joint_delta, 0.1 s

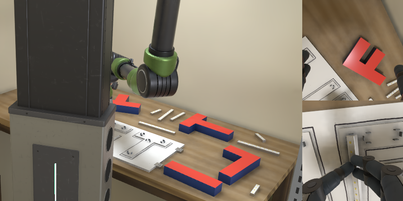R joints -34 -1 87 24 -58 139, 408 39 45, -5 -5 -100, -39 -92 6, 0, tips 0 -7 145, 12 5 146, -12 6 146. L joints -1 19 87 37 -76 118, 649 143 206, 16 -5 -99, 48 -87 12, 126, tips 0 75 145, 12 -74 147, -12 -74 147. Torso joints 816. Base. Camera -1185 -381 796, 92 14 -38, 18 -98 7

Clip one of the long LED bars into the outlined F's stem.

R481514496454475531525t500486500i500519501m500518500
